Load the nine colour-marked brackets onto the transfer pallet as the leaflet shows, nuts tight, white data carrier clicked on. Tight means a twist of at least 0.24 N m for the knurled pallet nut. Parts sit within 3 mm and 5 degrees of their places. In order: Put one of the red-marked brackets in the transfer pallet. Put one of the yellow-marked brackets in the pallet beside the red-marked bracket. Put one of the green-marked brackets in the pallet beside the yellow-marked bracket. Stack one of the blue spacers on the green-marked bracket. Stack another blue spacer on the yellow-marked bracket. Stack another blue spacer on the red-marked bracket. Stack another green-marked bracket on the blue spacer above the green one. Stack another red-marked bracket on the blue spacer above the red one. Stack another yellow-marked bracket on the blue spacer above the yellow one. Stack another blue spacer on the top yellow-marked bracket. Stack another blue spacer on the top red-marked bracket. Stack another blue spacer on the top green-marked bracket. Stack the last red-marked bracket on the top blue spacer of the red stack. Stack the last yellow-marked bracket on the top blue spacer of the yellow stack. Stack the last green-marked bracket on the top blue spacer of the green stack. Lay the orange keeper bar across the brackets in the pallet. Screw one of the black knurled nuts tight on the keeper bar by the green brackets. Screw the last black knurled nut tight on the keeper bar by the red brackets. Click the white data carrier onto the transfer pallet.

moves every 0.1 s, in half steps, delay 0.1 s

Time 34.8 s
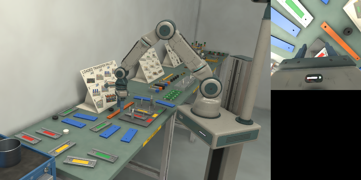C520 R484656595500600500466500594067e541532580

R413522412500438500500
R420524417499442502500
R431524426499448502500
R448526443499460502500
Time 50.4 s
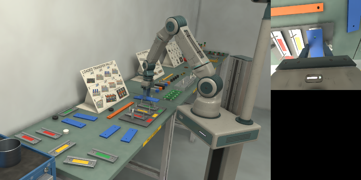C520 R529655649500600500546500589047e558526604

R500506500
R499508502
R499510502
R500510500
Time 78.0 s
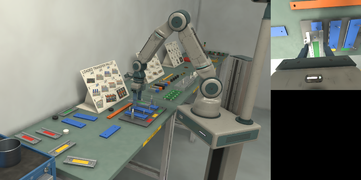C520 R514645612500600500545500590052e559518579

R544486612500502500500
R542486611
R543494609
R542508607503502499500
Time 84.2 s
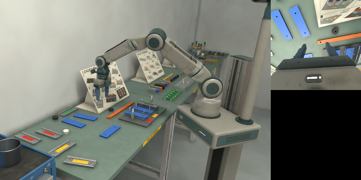C520 R458643604500600500557500582069e530544574

hold
hold
B503500501
B511500504
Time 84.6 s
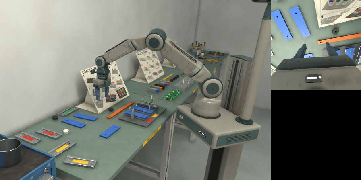C520 R458643604500600500557500582069e530544574

B523500508
B536500513
B548501517
B557501520
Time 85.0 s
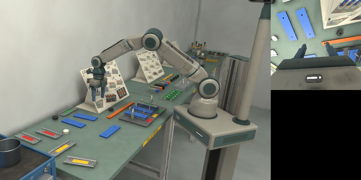C520 R451643599500600500555500583069e523544569

B564501521
R499500497 B568501521
B570502523
B569502524
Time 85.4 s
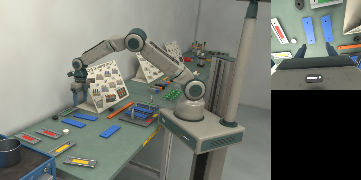C520 R427643579500600500551500586069e501544553

B565502521
B559501517
R501500503 B551501515
B541501512
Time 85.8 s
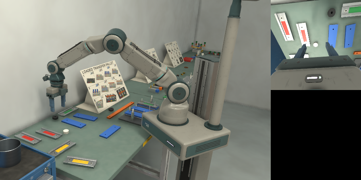C520 R402643555500600500545500589069e478544535

B529500510
B516500504
hold
R503498503
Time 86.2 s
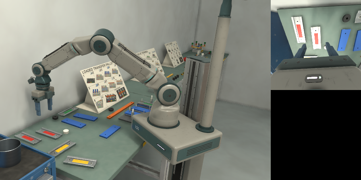C520 R391643544500600500542500591069e467544525

hold
hold
hold
R500516500
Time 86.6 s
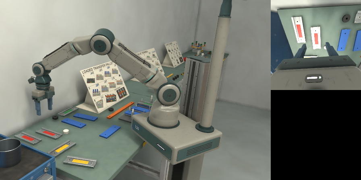C520 R391643544500600500542500591069e467544526

R501536503
R501562503
R499574502
R501576503
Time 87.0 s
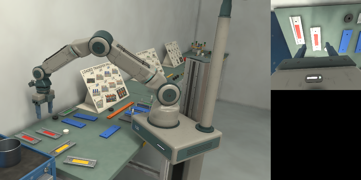C520 R391652544500600500542500591069e464549526

R499568502
R500552500
R501536498
R500516500
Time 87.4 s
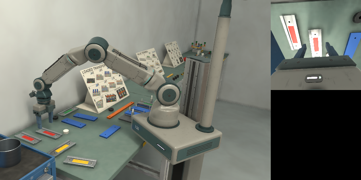C520 R391663545500600500543500591069e461554527

R502506501
hold
hold
hold
R501514498
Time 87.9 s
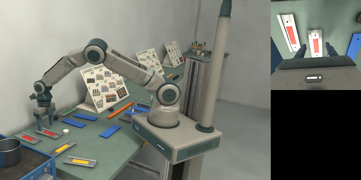C520 R391666545500600500542500591069e460555527

R502530496
R502540496
R501536498
R503524499500502500500
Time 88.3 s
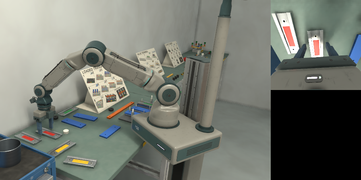C520 R391672544500600500542500591069e459558527

R500512500
hold
hold
R500500500
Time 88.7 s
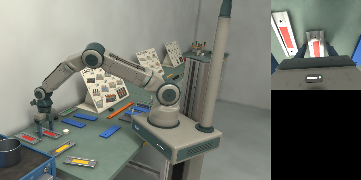C520 R391674544500600500543500590069e458560527

R500500500500500500460
R500500500500500500460
R500500500500500500460
R500500500500500500490
R500488500500500500490
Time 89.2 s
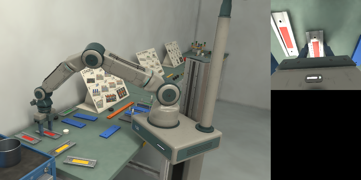C520 R391674544500600500543500590051e458560527

R502466501500500500490
R516442509
R541426521
R565430536
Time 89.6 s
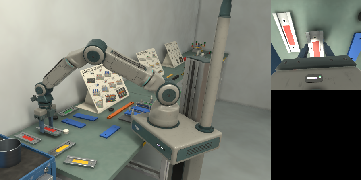C520 R393667545500600500543500590052e460556526

R584446548
R596466555
R600478557
R602484558
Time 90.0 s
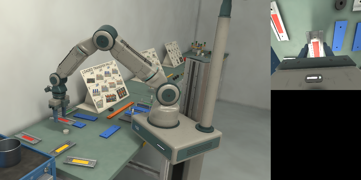C520 R413656556500600500543500590052e472537532

R602486558500502500500
R602486558
R600486557
R600486557499502497500
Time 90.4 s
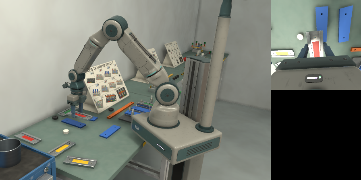C520 R431654566499600500544500590052e480529537

R600486557
R602486556
R602488556
R602488558
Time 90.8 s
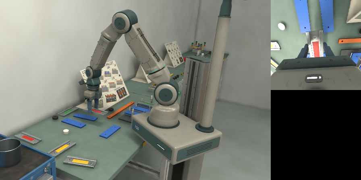C520 R451652578500600500545500589052e490522545

R600486557500502500500
R600486557
R600486557
R600486557
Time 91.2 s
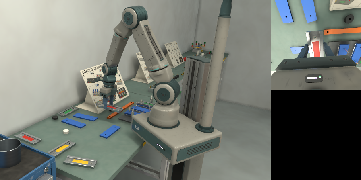C520 R472649589499600500545501589052e501516552

R600486557501502498500
R600490557
R602494558
R594506555
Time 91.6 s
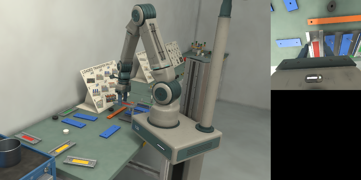C520 R492647601500600500546500589052e511513558

R585522546
R560534532
R533536520
R514528508
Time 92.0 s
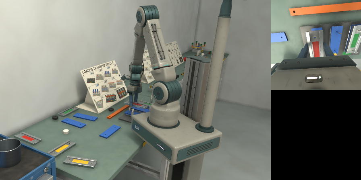C520 R508652609500600500546500589052e517515567

R504514502
hold
hold
hold
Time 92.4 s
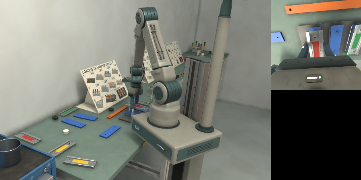C520 R508655610500600500546500589052e516517571

R499500502
R499502502500502500500
R499506502
R499508502
R500510500
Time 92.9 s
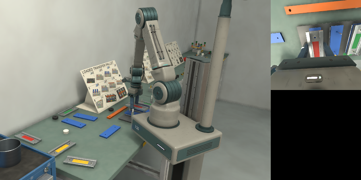C520 R508655610500600500547500588052e516517572

R502510501
R502510501
R500510500
R498512499
